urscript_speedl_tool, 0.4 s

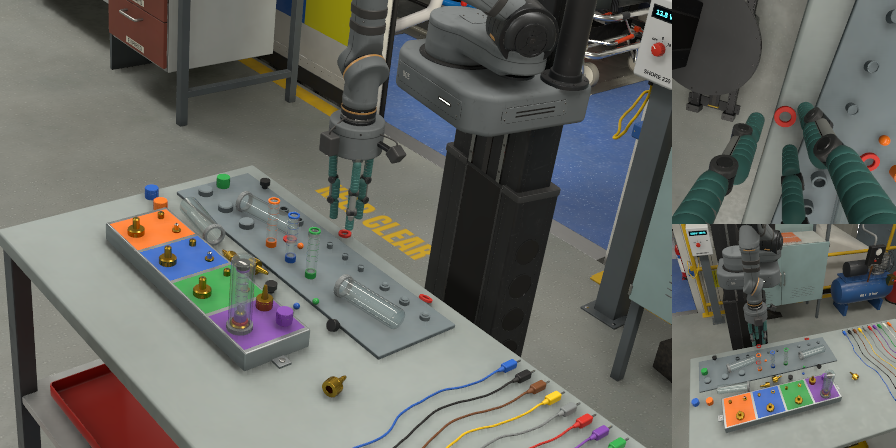R 111 947 1695, 1 100 0, 13 0 -99, 39. Base. Camera 990, 5 50 87, 100 -9 0

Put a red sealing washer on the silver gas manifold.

speedl(in_tool([-0.005, 0.003, 0.050, 0.00, 0.00, 0.00]), a=5)
rq_move(177)
set_base([0.000, 0.000, 0.000])
